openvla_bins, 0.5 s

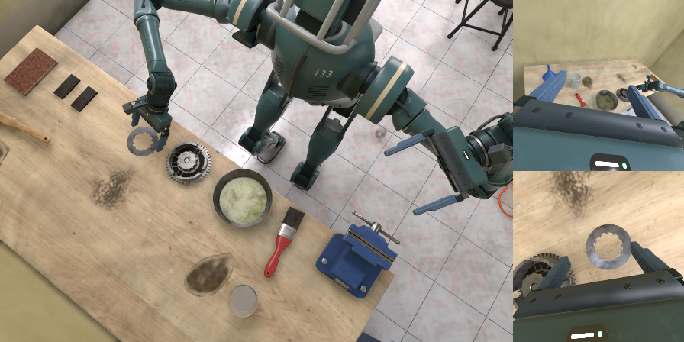R -345 -113 1150, -39 60 69, -71 -68 19, 110. L 279 18 683, -89 41 18, -37 -91 19, 110. Camera 1130, 0 -27 -96

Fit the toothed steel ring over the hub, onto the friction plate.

107 138 153 126 128 126 255 128 128 128 128 128 128 255
